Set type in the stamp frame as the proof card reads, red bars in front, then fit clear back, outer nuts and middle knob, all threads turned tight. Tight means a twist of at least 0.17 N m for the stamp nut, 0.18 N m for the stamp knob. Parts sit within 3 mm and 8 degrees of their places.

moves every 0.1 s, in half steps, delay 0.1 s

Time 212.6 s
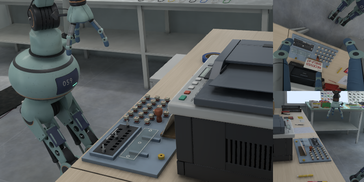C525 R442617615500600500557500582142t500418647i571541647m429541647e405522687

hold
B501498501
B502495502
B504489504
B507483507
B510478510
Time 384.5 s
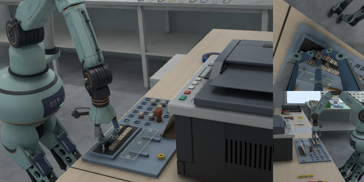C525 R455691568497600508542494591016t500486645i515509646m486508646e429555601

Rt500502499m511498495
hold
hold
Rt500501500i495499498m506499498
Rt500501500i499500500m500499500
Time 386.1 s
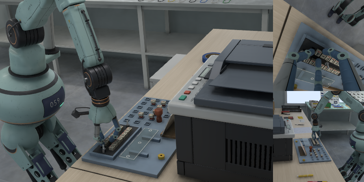C525 R455689568497600508542494591026t500479647i519510647m482510647e429555601

R526460531
R544466552
R561482571498500499500
R572492580497502498500
R571498581497502498500
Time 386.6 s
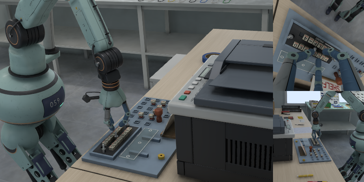C525 R466682581497600507542495591026t500479646i519511647m482510647e431548611

R571498581
R571498581497500496500
R571500581
R571500581497502496500
R571502581
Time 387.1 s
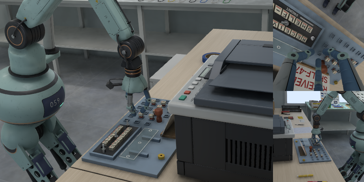C525 R486681604499600504543497590026t500479646i519511647m482510647e439548623

R569506580498500499500
R558516567498500499500
R542530547499500497500
R522534526
R508524509
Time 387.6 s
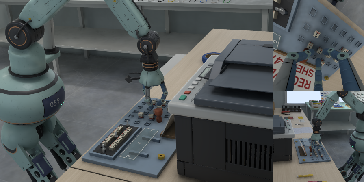C525 R501686621500600501543499590026t500479646i519511647m482510647e448554633

R502514501
R500506500
hold
hold
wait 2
R500510500
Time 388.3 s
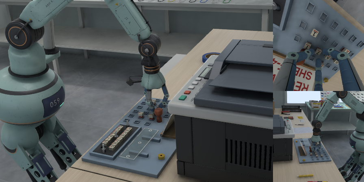C525 R501688622500600502543498590026t500479646i519511647m482510647e450556633

R500522500
R500522500498502499500
R500516500
R500508500500500500500
hold
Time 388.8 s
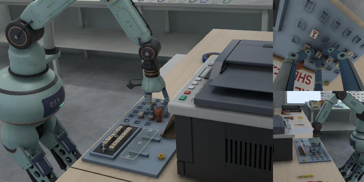C525 R501693622501600501544499590026t500479646i519511647m482510647e452559633

hold
Rt500504500i495498500m505498500
hold
Rt500504500i495497500m505497500
Rt500504500i499500499m501500499
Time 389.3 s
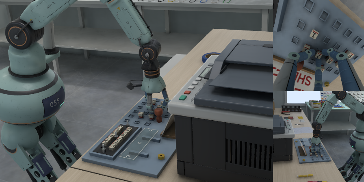C525 R501693622501600501544498590021t500482646i516509647m484509647e452559633

Rt500504500i500500499m500500499
Rt500504500
Rt500501499i494497498m506496498
Rt500503497i489494495m511494495
Rt500504497m511494495
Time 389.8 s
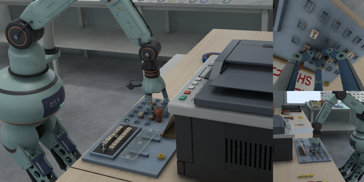C525 R501693622501600501544499590018t500486647i516509647m484509647e452559633

Rm510496496
Ri491497496m510497496
hold
hold
R500486500
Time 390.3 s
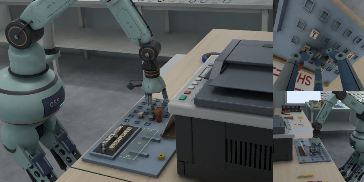C525 R501693622501600501544498590016t500486645i515508646m485507647e452559633

R498468499
R488452489
R476444473
R458456451
R442474433
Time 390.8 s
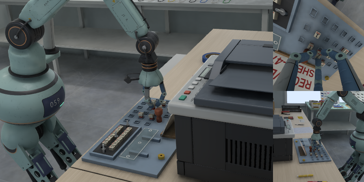C525 R499683619501600501544498590016t500486645i515508646m486507647e447552633

R434490422502500501500
R433498419
R434500422502500501500
R431500422
R431500422500498500500
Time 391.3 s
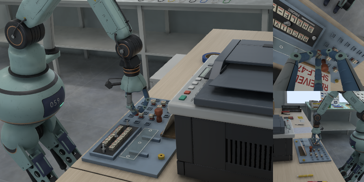C525 R482680598501600503544497590016t500486645i515508646m486507647e437547622

R432500421
R434500422500500500500
R432502421502500501500
R434508422i490497496m511497495
R438518426
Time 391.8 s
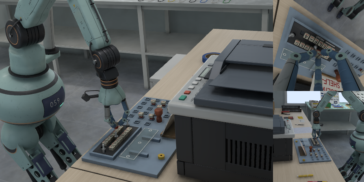C525 R463680577502600504543496590016t500486645i515508646m486507647e428546611

R456530448
R472538468
R487532486
R497520496
R502508501
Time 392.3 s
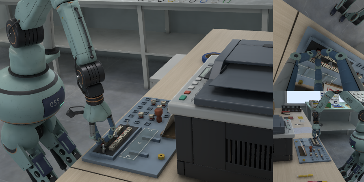C525 R453688564501600505543495590016t500486645i515508646m486507646e426552601

hold
hold
hold
hold
R500502500500502500500
R500504500500506500500i489498496m510497496
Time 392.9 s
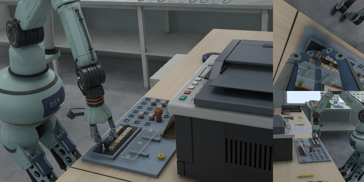C525 R453689564501600504543496590016t500486645i515508646m486507646e426553601

R500506500
R500508500502502501500
R500508500
R500508500t500503499i490497496m511497495
R499508502
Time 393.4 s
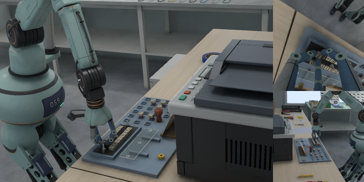C525 R453691564501600505546496589016t500486645i515509647m485508647e427554600

hold
hold
R500500500
hold
hold
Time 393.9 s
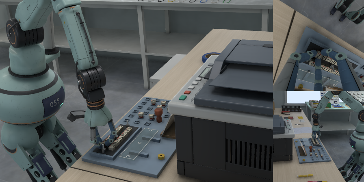C525 R453691564501600505546496589016t500486646i515508647m486508647e427555600

Rt500502499i493498497m507499497
Rt500501500i498500500m502500500
Rt500498500i501501500m499501500
Rt500496500i503502500m497502500
Rt500496500i503502500m497502500
Rt500497500
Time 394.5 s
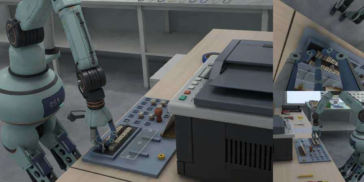C525 R453691564501600505546496589021t500483646i517510647m483509647e427555600

R500498500t500498501i501501500m498501500
Rt500498500
Rt500498500m500501499
R500498500t500498500
R500494500
R500486500
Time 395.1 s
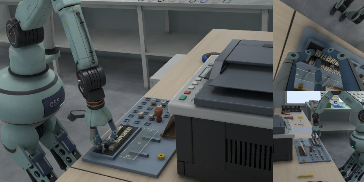C525 R453691564501600505546496589026t500479646i518511647m482511646e427554600

R500484500
R500490500
hold
hold
R502488501t500491500i508504499m492504500
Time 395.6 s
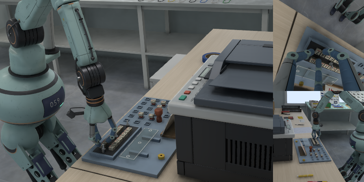C525 R453688564501600505546496589027t500479646i518511647m482511646e426553601

R506474501500502500500t500479500i518510499m482510500
R526470508500512500500t500470500i527516500m473515500
R551478515499526502500t500475500i523514500m477513500
R572492522499546502500
R586502526499564502500
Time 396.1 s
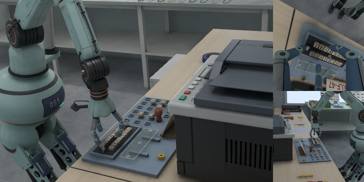C525 R458683566501600504554496584083t500450647i542525647m458524647e427550604

R589508525497572501500
R590510528497576501500i501500500m499501500
R590512528498574499500
R585512525498566499500
R567516519498550499500
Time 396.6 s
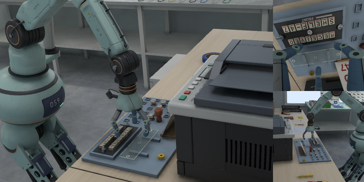C525 R483685573501600502594498534096t500444646i548528646m452528646e438557609

R547520515498532499500
R526518508498516499500
R510514503
hold
R500502500
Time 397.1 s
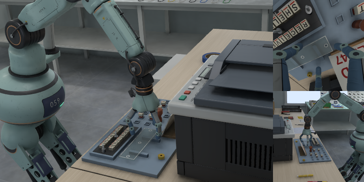C525 R494689577501600500600499507096t500444646i548528646m452528646e444563611

hold
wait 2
R500492500t500503500i496498500m504497500
R500486500t500513500i484491499m516491499
R498492503t500505500i493496500m507496500
R499504506t500515498i483490497m517490497
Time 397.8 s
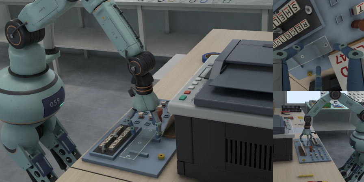C525 R494688577502600500600498507085t500449647i543525646m457525646e444562611

R500510504t500495500i507504500m493504500
R499508502502500501500
hold
R500502500t500497500
hold
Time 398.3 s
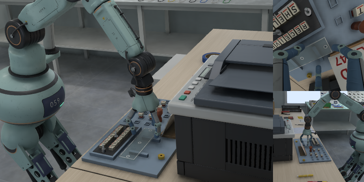C525 R494689578501600501600499507085t500449647i544525646m456525646e444563611

R500500500
hold
hold
R500510500
R500520500
R500524500
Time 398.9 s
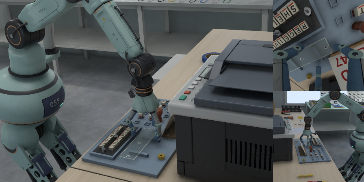C525 R494691578501600501600499507088t500448647i545526646m455526646e445563611

R500518500
R500510500
hold
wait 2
Rt500505500i495497500m505497500
hold
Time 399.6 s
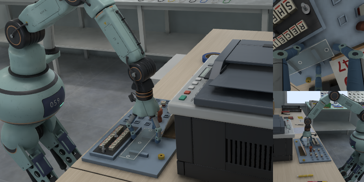C525 R494694578501600501600499507088t500448647i545526646m455526646e446566610

Rt500505500
Rt500505500i496497500m504498500
Rt500505500i496498500m504498500
Rt500499500i500500501m504498500
Rm504498500
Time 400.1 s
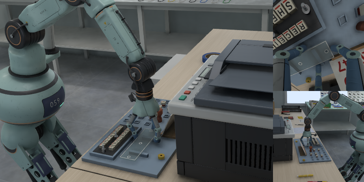C525 R494694578501600501600499507073t500456647i539523646m462522646e446566610

Ri502501500m504498500
Rt500499500m504498501
Rm504498500
Rm504497500
Rm505497500
hold
Rm505498500
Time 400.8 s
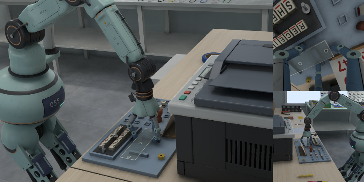C525 R494694578501600501600499507072t500453647i541524647m467518647e446566610

Rm506497499
hold
Rt500504500i496497500
Rt500509499i489493499m512494497
Rt500514498i483490497m518491494
Rt500514497i484491496m519490492
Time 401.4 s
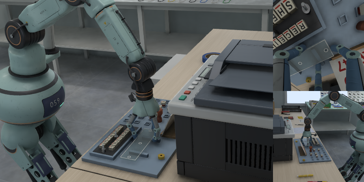C525 R494694578501600501600499507068t500454647i538522647m468517647e446566610

Ri486492496
Rm519490493
hold
hold
R501486503
R497470505
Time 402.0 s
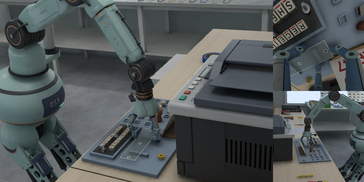C525 R494694578501600501600499507065t500455646i536521646m469517646e446566610

R475464516
R451468530m517489494
R431472541
R422478548500500500500
R429488545
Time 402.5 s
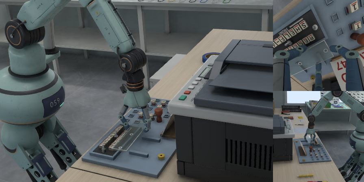C525 R484686584502600501600498508065t500455646i537521646m470518646e440555614

R446494534
R469502519i485493497m516488494
R486506508
R496506503
hold
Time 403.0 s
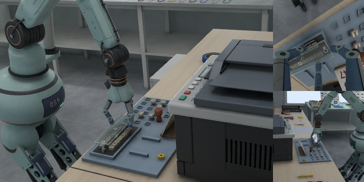C525 R472685591502600500600498507065t500455646i537521646m470517646e435548617

hold
hold
hold
R502502497499504502500
R505502491498506503500
hold
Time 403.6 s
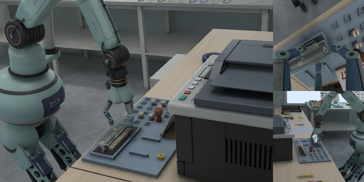C525 R472686591501600500600499506065t500455646i536522646m470517646e435548617

hold
hold
R500500500
Ri486492497m516487494
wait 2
R500500500498500499500
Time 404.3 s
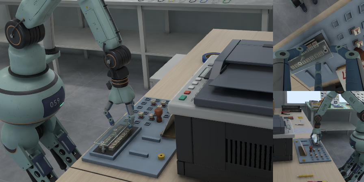C525 R472686590500600500600500505065t500455646i536521646m469516647e436549617

R499502502
R501506503
R502508501
R501510498
R500512500
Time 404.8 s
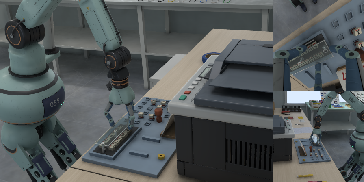C525 R472687590501600499600500505065t500455646i536521646m469516647e436549617

R500512500
R500510500
R500510500
R500510500
R500508500
